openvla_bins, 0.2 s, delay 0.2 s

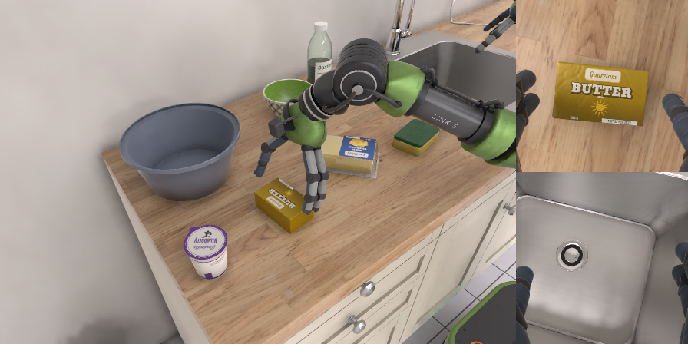R 667 -390 1053, -38 43 82, 58 -58 57, 126, tips 0 -75 146, 12 74 147, -12 74 147. L 47 24 649, -25 89 37, -65 -44 62, 116, tips 0 67 146, 12 -67 147, -12 -67 147. Camera 500, -7 -77 -64

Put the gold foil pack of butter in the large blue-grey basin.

128 128 128 128 128 128 255 128 128 128 128 128 128 128 128 128 128 133 131 128 128 128 212 128 126 128 128 129 128 128 130 128
